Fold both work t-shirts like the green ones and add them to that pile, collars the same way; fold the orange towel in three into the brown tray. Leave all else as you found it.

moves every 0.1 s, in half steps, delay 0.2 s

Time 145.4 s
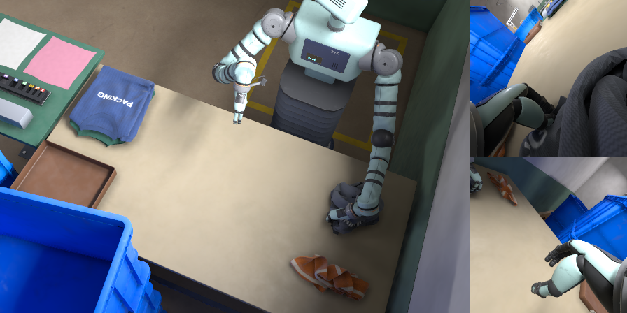C562 R523900506500600500475500403044t513511605i517568605m503568605e506912570 L622963422500600499599500510000t513467604i518461604m507459605e669910490

L491428507502502500500
L491422507
L489418507498500502500i497518490
L487418508494500501500
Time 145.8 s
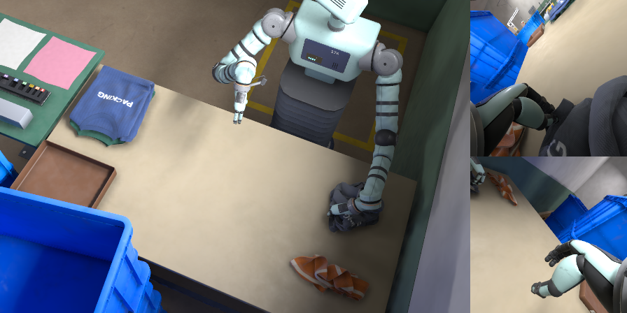C562 R523900506500600500475500403044t513511605i517568605m503568605e506912570 L620950422500600500600500510000t512467604i518461604m507459605e671909489

L487418510492502499500
L487418510492502499500
L486418512490502501500
L486420514490502501500
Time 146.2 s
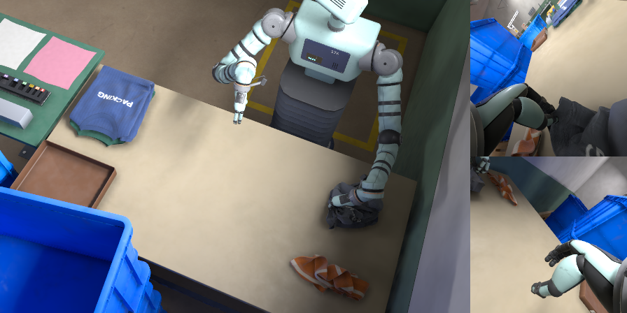C562 R523900506500600500475500403044t513511605i517568605m503568605e506912570 L618932424500600496600500509000t512467604i518461604m507459605e674906487

L486420516490502501500
L484420518490502499500e496478487
L483420520490502499500
L481420520490502501500
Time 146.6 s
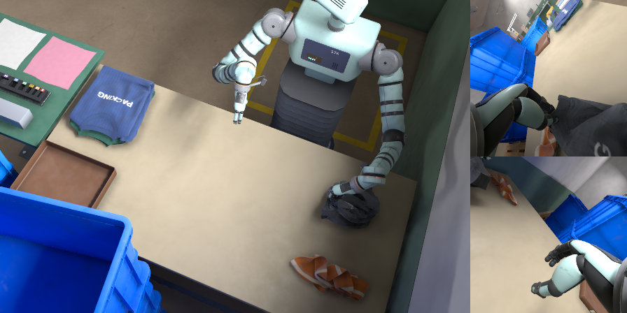C562 R523900506500600500475500403044t513511605i517568605m503568605e506912570 L614915426500599488600501508000t512467604i518461604m507459605e676901484

L481420522488500501500
L481420522488500499500
L481422524490502499500
L481424524490502501500e486464484
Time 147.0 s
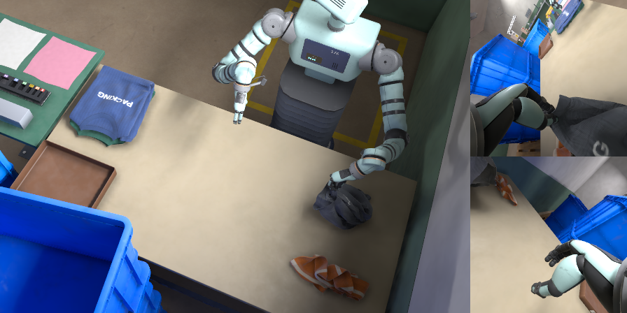C562 R523900506500600500475500403044t513511605i517568605m503568605e506912570 L610897430501598479600501507000t512467604i518461604m507459605e676894481

L483430524490502501500e484468486
L483438522492502499500
L486448518494502499500
L488454517494500499500
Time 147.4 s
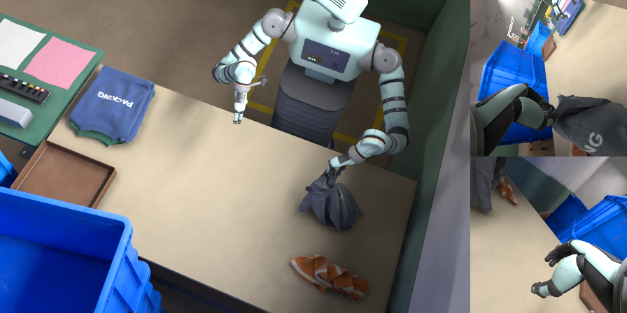C562 R523900506500600500475500403044t513511605i517568605m503568605e506912570 L606881434501596471600501506000t512467604i518461604m507459605e674886477

L492464515494500501500
L495472511
L497484506
hold
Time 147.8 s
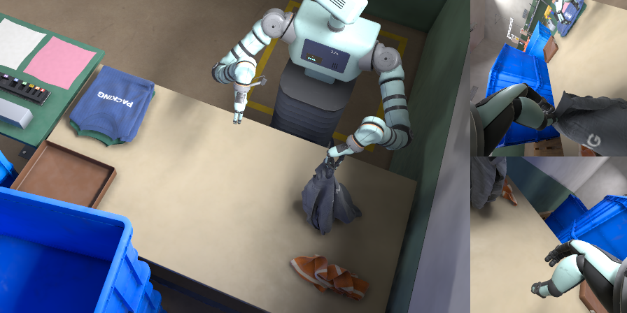C562 R523900506500600500475500403044t513511605i517568605m503568605e505912570 L603872437501594467600500505000t512467604i518462604m507459605e672879475

hold
L501496504498500500500
L501496504
hold
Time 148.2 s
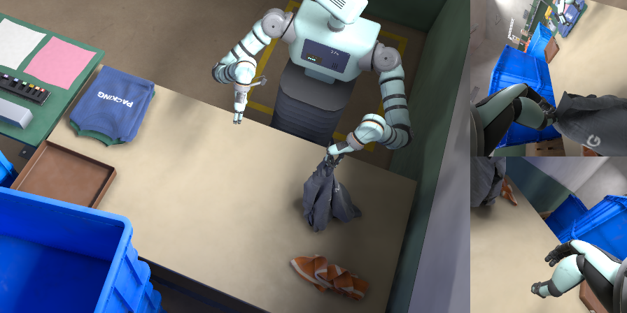C562 R523900506500600500475500403044t513511605i517568605m503568605e505912570 L602870438501594466600501505000t512467604i518462604m507459605e672878475

hold
hold
hold
hold
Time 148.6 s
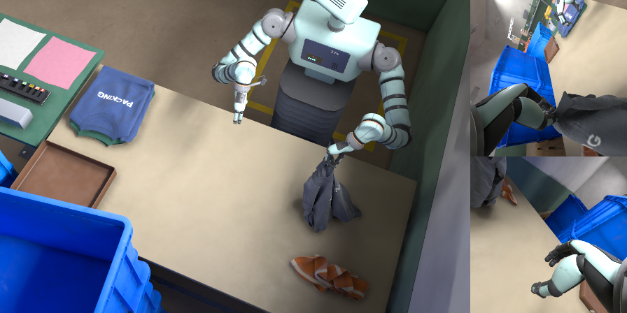C562 R523900506500600500475500403044t513511605i517568605m503568605e505912570 L602870438501594466600501505000t512467604i518462604m507459605e672878475

hold
hold
hold
hold
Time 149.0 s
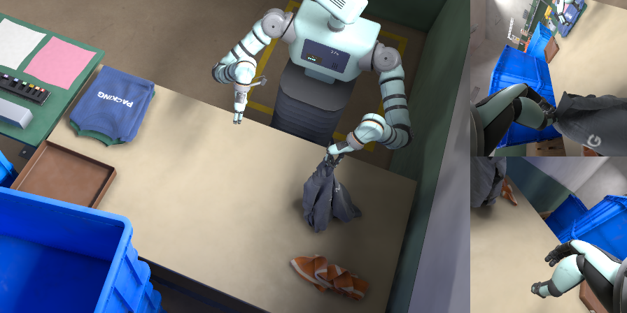C562 R523900506500600500475500403044t513511605i517568605m503568605e505912570 L602870438501594466600501505000t512467604i518462604m507459605e672878475

hold
hold
hold
R502496502
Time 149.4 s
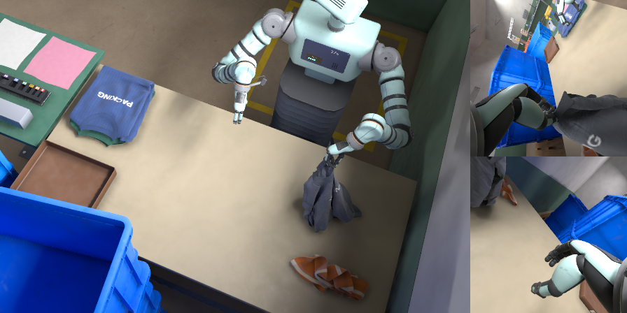C562 R523900506500600500475500403044t513511605i517568605m503568605e505912570 L602870438501594466600501505000t512467604i518462604m507459605e672878475

R502488502e472464519 L502486502e510478501
R501474504e441420539 L501472504e524450503
R501458504e440394543 L501458506e528432505
R501450504498500500500e449384538 L501452506e523426507
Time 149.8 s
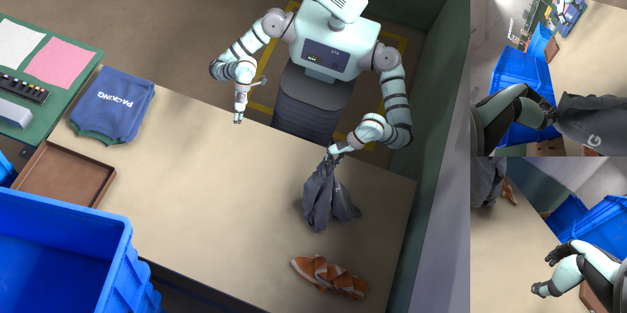C562 R523898506500600500475500403044t513511605i517568605m503568605e502909571 L602868438501594466600500505000t512467604i518462604m507459605e673876475

R501442504e458378531 L501444504e517422506
R502448502e473400523 L502450500e511434505
R500458500e486424516 L502458500e507446507
R500464500e492436515 L502464500e507454507
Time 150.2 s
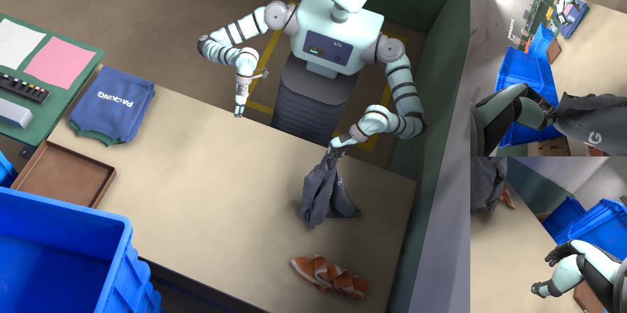C562 R523887507499600500475500403044t513511605i517568605m503568605e490883580 L602857439501594466600500505000t512467604i518462604m507459605e679860476

R500458500e492430513 L502460500e505448507
R502456502e493428511 L502456502e505446505
R501460504e495434511 L501458504e503450504
R502460502e495434509 L501460504e503452504
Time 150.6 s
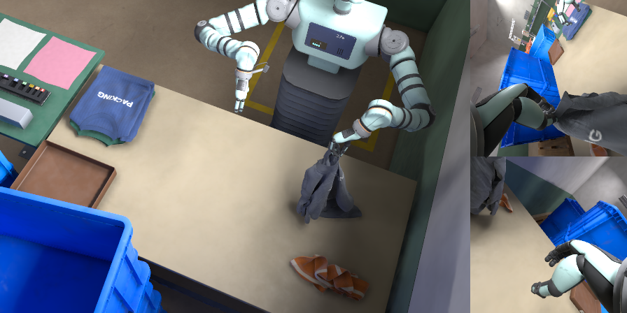C562 R523878506500600500475500403044t513511605i517568605m503568605e487866583 L602849438501594466600500505000t512467604i518462604m507459605e681847477

R500456500e495428507 L500458502e503448504
R500458500e495428507 L500458500e504446502
R502460502e495430507 L502460500e504448502
R502470502e497440508 L502470502e506456503
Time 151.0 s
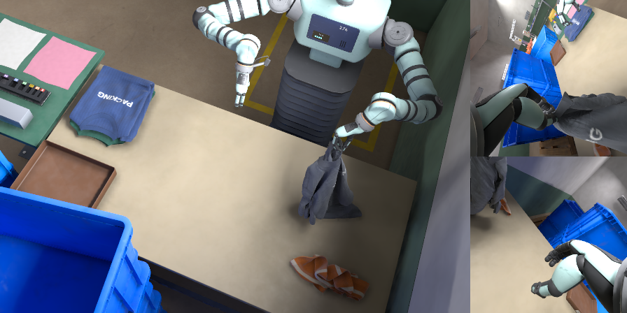C562 R523870506500600500475500403044t513511605i517568605m503568605e486850586 L602840438501594466600500505000t512467604i518462604m507459605e682836478

R502482502e497454506 L502482502e506470503
R502492502e498472504 Le502482498
hold
hold
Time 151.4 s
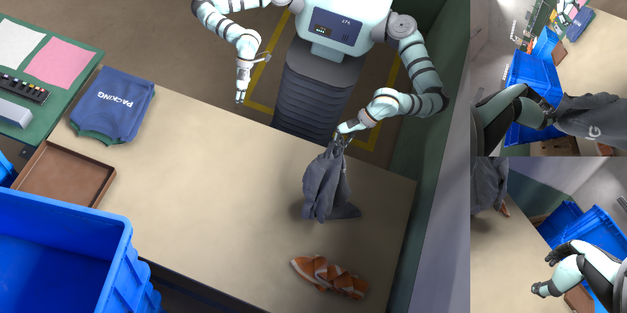C562 R523865506500600500475500403044t513511605i517568605m503568605e485835588 L602835438501594466600500505000t512467604i518462604m507459605e684825479

hold
hold
hold
hold
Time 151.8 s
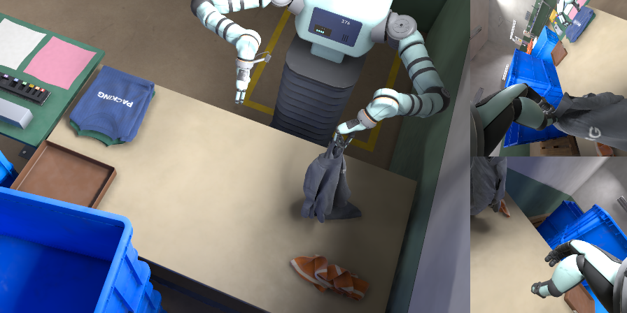C562 R523865506500600500475500403044t513511605i517568605m503568605e485835588 L602836438501594466600500505000t512467604i518462604m507459605e684826479

hold
hold
hold
hold
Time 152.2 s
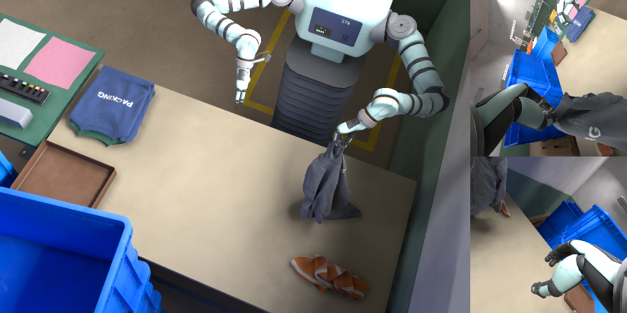C562 R523865506500600500475500403044t513511605i517568605m503568605e485835588 L602835438501594466600500505000t512467604i518462604m507459605e684825479

L501494504
R500494504499500496500 L499488506498502500500
R498492504499500492500 L497482508494502499500
R494490503497500490500 L495478511492502501500
